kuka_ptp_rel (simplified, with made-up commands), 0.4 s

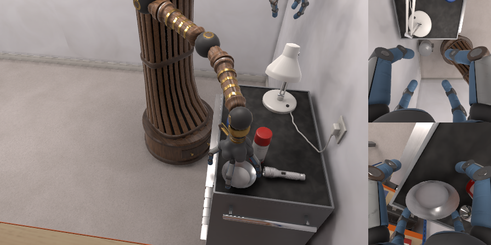R joints -9 86 91 38 93 83 116, 929 -375 990, 5 -1 -100, 82 57 4, 179, tips 0 -95 180, 88 0 180, 0 103 180, -89 -1 180. L joints 39 118 -72 91 -61 105 -29, 639 131 1406, 0 0 -100, 0 -100 0, 101, tips 0 60 179, 60 0 179, 0 -60 179, -61 0 179. Torso joints 366. Camera 1356 -938 2005, -54 40 -74, 59 80 0

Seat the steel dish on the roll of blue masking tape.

R: PTP_REL {A1 -2.55, A2 0.07, A3 0.25, A4 4.73, A5 -0.05, A6 0.86, A7 -2.15}
R: GRIP(146.9)
R: SET_thumb({thumb_x 0.0, thumb_y 10.4, thumb_z 0.0})
R: SET_index({index_x -9.4, index_y 0.0, index_z -0.2})
R: SET_middle({middle_x -0.4, middle_y -12.7, middle_z 0.4})
R: SET_ring({ring_x 9.3, ring_y 0.3, ring_z -0.3})
L: GRIP(102.2)
